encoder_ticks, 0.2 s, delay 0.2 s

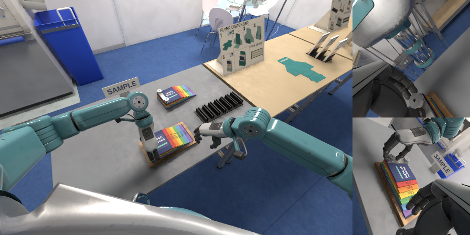R joints 50 34 -71 107 60 -56 -7, 394 -40 118, 0 0 -100, 32 95 0, 39, tips 15 20 124, 21 74 126, 4 74 125. L joints 44 39 -62 95 90 -89 -94, 326 168 80, 0 1 -100, 77 64 1, 29, tips 16 -25 124, 22 -69 125, 4 -69 125. Torso joints 438. Base. Camera 105 16 637, 60 13 -79, 21 -98 0
2618,2439,1242,3260,2728,1414,1968,39,15,20,124,21,74,126,4,74,125,2548,2492,1341,3127,3076,1034,976,29,16,-25,124,22,-69,125,4,-69,125,438,0,0,2048

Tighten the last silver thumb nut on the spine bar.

2618,2439,1242,3260,2728,1415,1968,40,15,20,124,21,74,126,4,75,126,2362,2655,1445,3340,2913,1404,1543,30,15,-24,124,22,-69,125,4,-69,125,438,0,0,2048
